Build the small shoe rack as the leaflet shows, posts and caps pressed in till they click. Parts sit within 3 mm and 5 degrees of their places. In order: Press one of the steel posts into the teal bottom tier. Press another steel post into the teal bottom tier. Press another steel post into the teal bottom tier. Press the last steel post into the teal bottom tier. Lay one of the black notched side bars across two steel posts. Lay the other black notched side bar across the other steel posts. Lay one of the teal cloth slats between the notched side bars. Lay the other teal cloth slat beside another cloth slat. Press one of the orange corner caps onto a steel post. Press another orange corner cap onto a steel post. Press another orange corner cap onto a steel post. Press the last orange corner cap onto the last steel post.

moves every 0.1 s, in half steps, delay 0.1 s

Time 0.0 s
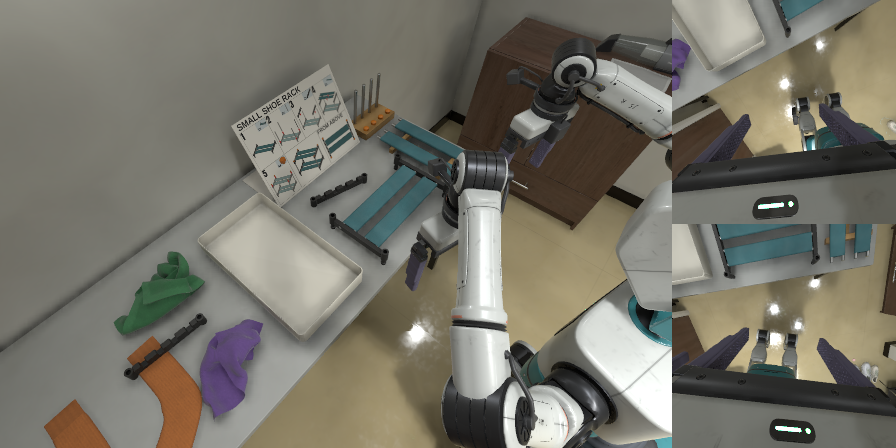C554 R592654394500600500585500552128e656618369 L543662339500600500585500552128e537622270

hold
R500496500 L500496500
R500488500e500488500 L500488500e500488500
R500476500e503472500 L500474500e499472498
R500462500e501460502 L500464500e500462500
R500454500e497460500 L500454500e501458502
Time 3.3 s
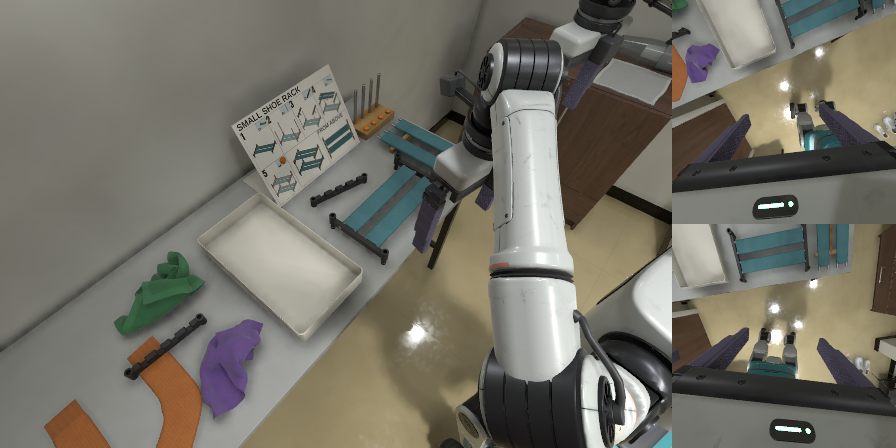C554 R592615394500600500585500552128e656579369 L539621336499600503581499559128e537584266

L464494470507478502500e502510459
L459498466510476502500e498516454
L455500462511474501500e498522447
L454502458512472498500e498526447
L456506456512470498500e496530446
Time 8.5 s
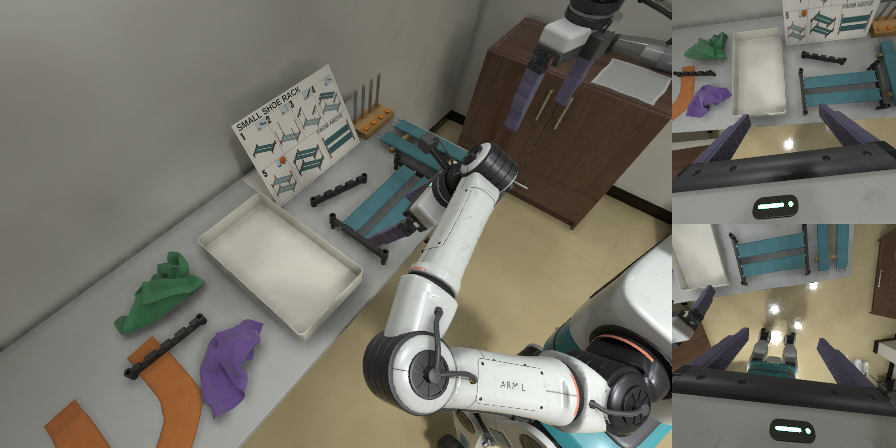C554 R588615398500600500585500553128e652579375 L521656367460586531562500579128e513611281

B555501520
B560501522
L498502501 B563501523
B563501524
R499500498 L499500498 B561501523
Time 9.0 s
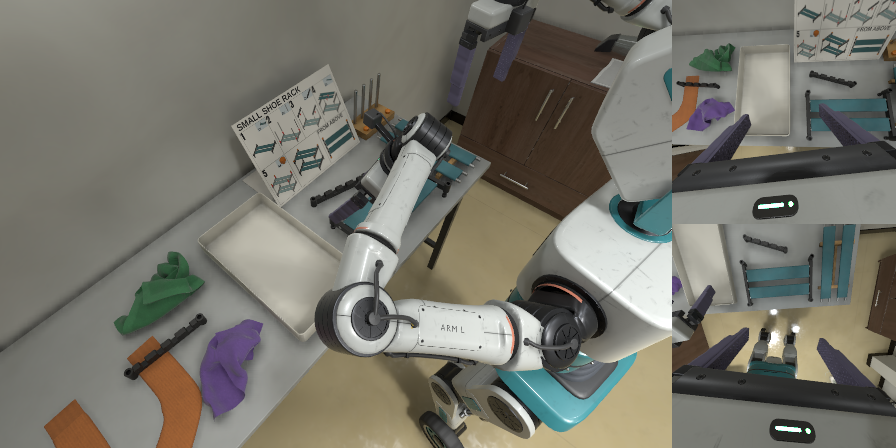C554 R563615419500600500580500560128e628579401 L498657383458587528555500583128e498611296

B556501521
B550501518
L502498499 B542501515
B531501512
B520500508
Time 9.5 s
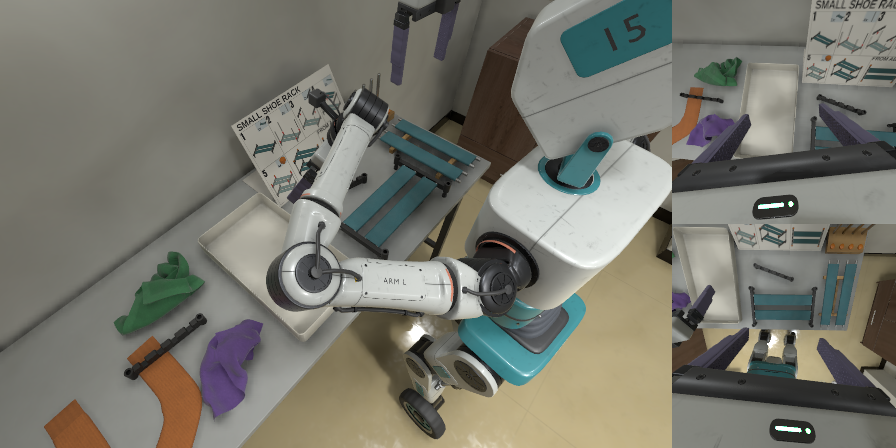C554 R537615438500600500575500566128e604579424 L475657397456587524549500587128e481611310

B509500504
B509500509
B522501523
B536501535
B540501539
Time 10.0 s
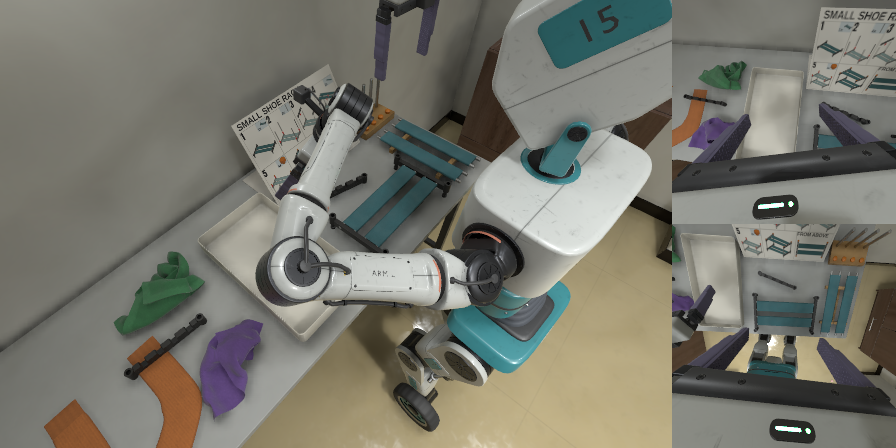C554 R528614440499600500572500569128e594579431 L468656397455586522544500590128e477611311

L496504502 B534501533
B518500518
L506496498
hold
hold
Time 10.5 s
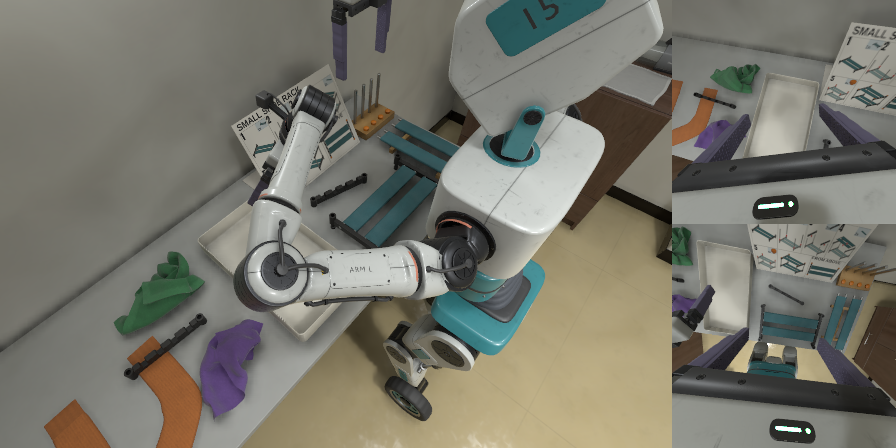C554 R509615444500600500565500576128e577579440 L454657395453587518536500593128e472611310

hold
hold
hold
hold
R500502504
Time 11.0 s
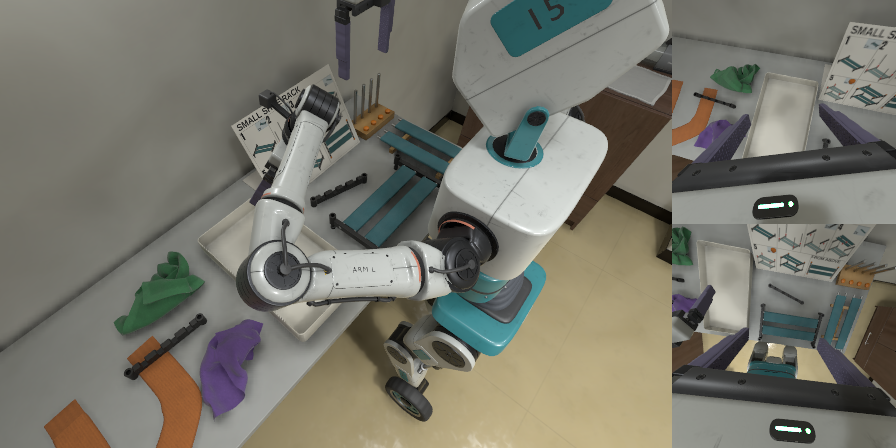C554 R510615443500600500565500576128e578579440 L455657395453587518536500593128e472611310

R497510519
R494524539501502502500
R491538564499504503500e508514551
R492552587499506503500e509524570
R491570605501506504500e515530580
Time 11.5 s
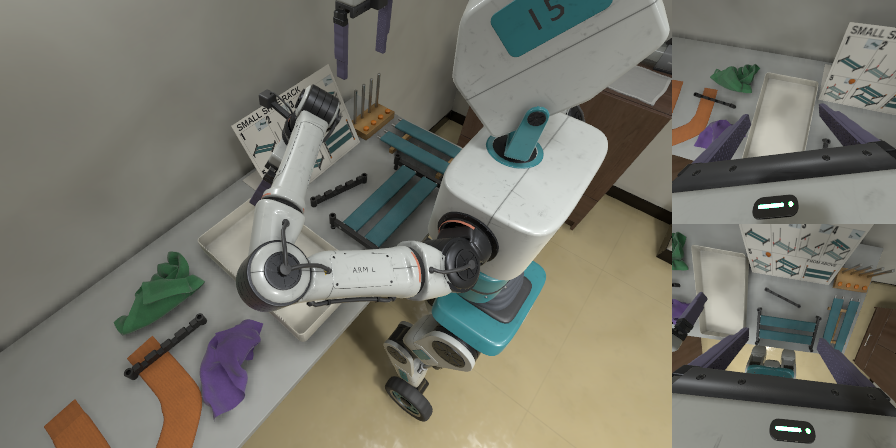C554 R508620452499600500567501575128e579580446 L455656394453587518536500593128e472611310

R493584617505504507500e521538591
R499596626506502509500e530548596
R503606630508502510500e535558598
R507610629512502513500e543568597
R510610626512500514500e551576589
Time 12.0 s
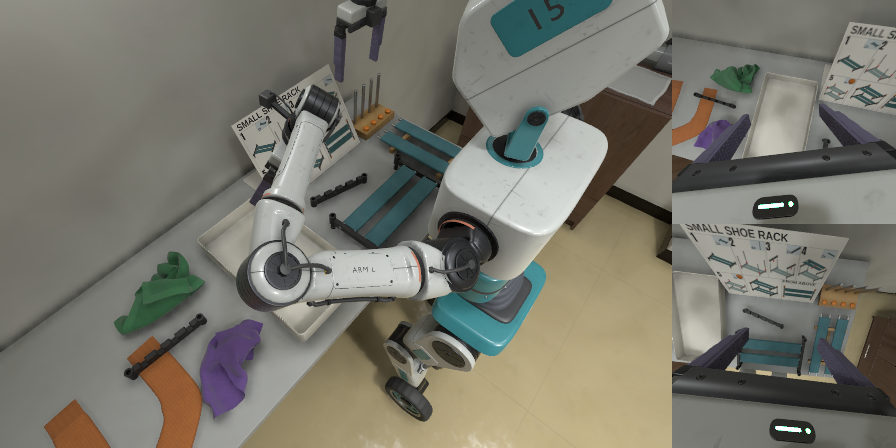C554 R507644485493600504569502572128e585593471 L455656395453587518536500593128e472611310

R516606619515498516500e557576578
R521598610516498517500e564574567
R524586598518498517500e566572556
R528572586517498515500e563566544
R527558571516498513500e558556531
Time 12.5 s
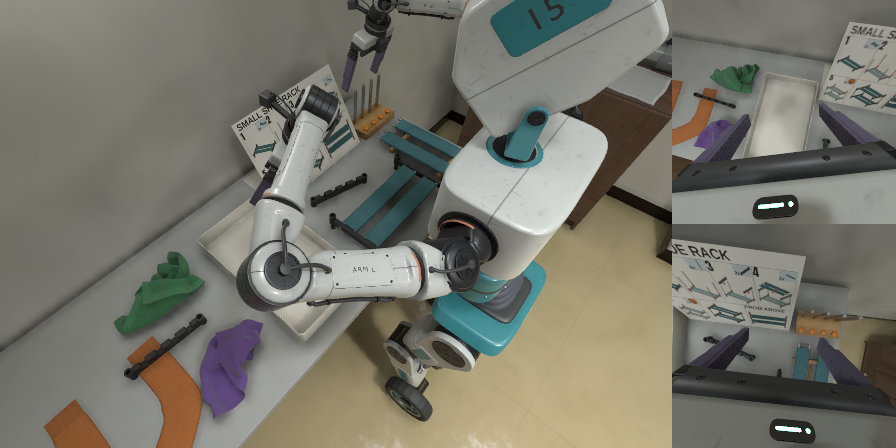C554 R512673516478596517568503573128e601614492 L455657395453587518536500593128e472611310

R523544557515498511500e549546521
R519530542512498508500e540534514
R514518529509500505500e527522508
R508510514505500502500
hold
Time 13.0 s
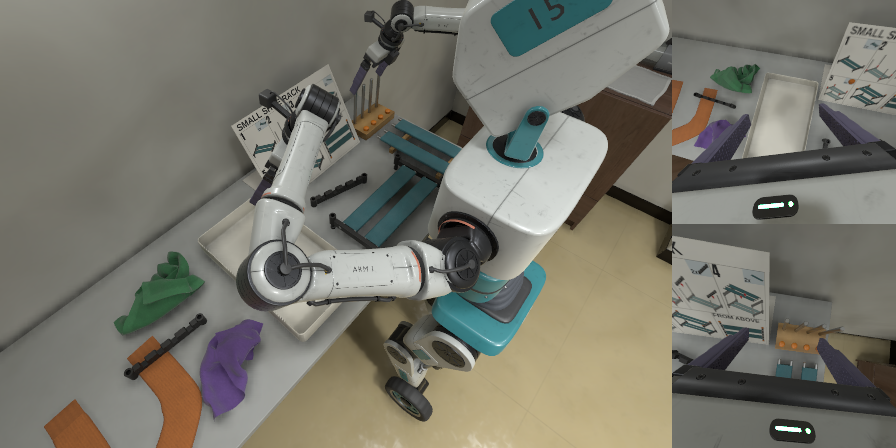C554 R518684531469591528566500575128e613625497 L455656395453587518536500593128e472611310

R500500500500500500500
hold
hold
R495514504500500500460
R489528509500500500460
R487538512500500500460
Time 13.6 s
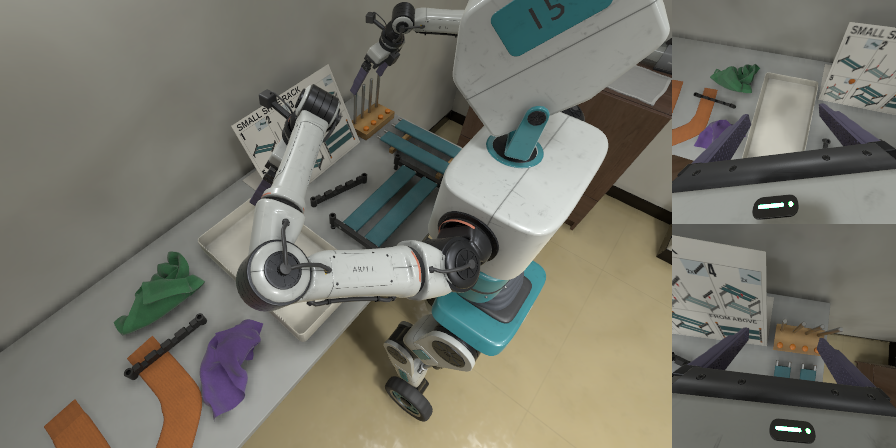C554 R518685532468591528566500575128e613626498 L455657395453587518536500593128e472611310

R487540512
R487536510
R490528508501500502460
R495514504500500500460
R499504503500500500460
